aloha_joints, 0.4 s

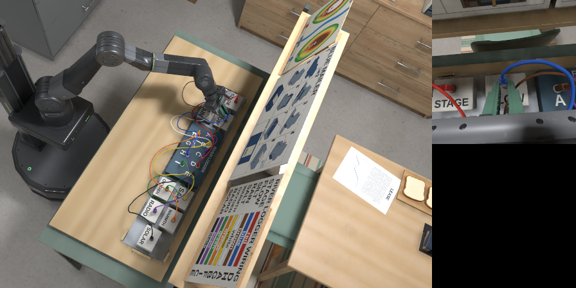R joints -28 46 53 -21 52 37, 769 242 99, 58 0 -82, -1 -100 0, 11. Torso joints 305. Base. Camera 859 -644 1667, -4 43 -90, 90 41 16
[-0.494, 0.794, 0.923, -0.361, 0.900, 0.652, 0.10, 0.305, 0.000, 0.000, 0.000]

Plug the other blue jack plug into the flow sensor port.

[-0.492, 0.797, 0.924, -0.359, 0.898, 0.652, 0.00, 0.305, 0.000, 0.000, 0.000]
